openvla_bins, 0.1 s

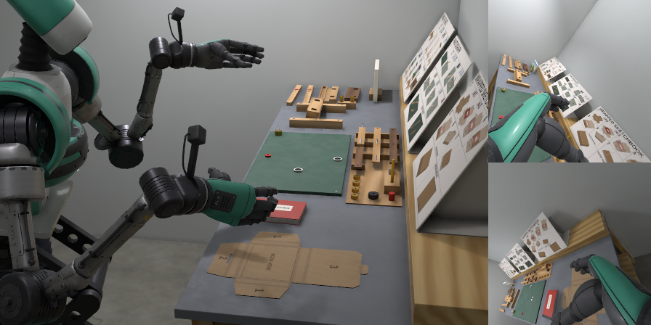R -3 38 1224, 12 -16 98, 93 36 -5, 96, tips 15 -12 123, 21 106 124, 4 106 125, -13 107 122, -28 104 102. L 16 -259 1655, 91 32 -26, -38 40 -83, 96, tips 15 12 123, 21 -106 124, 4 -106 125, -13 -107 122, -28 -104 102. Base. Camera 724, -2 -93 -35

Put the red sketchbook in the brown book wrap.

128 128 128 128 128 128 255 128 128 128 128 128 128 128 128 128 128 128 128 128 128 128 128 128 128 128 128 128 255 128 128 128 128 128 128 128 128 128 128 128 128 128 128 128 125 126 134
